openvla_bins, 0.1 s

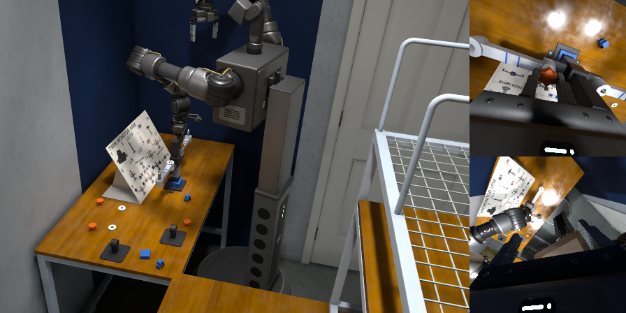R -137 -532 1947, -8 86 50, 76 -27 59, 110. L -261 -58 2090, -7 86 50, -9 50 -86, 32. Base. Camera 2013, 7 -86 -50

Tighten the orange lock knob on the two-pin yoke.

128 128 128 128 128 128 255 128 128 128 126 158 145 0 128 128 128
